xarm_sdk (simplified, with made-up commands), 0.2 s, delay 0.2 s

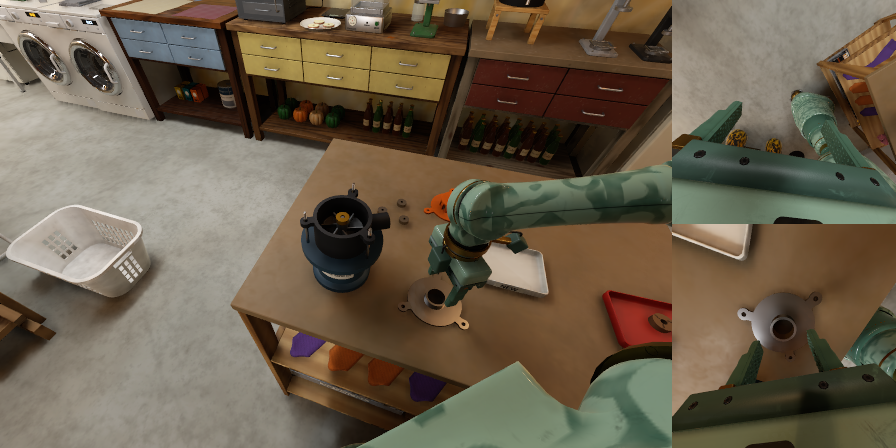R 309 -336 71, -1 0 -100, -98 18 1, 62. L 404 401 358, 0 0 -100, 0 -100 0, 110. Base. Head -23 48. Camera 121 -31 574, 61 -26 -74, -39 -92 0
right.set_servo_cartesian([309.0, -336.2, 71.4, 179.7, -0.2, -100.1])
right.set_gripper_position(477)
left.set_servo_cartesian([403.9, 401.5, 357.7, 179.9, 0.2, 0.1])
left.set_gripper_position(850)
base.move(0.0, 0.0, 0.0)
head.move(-22.9, 48.1)

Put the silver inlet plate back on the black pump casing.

right.set_servo_cartesian([308.9, -336.0, 61.7, 180.0, -0.2, -97.2])
left.set_servo_cartesian([403.9, 401.6, 357.7, 179.9, 0.2, 0.0])
base.move(-0.1, -0.1, 0.0)
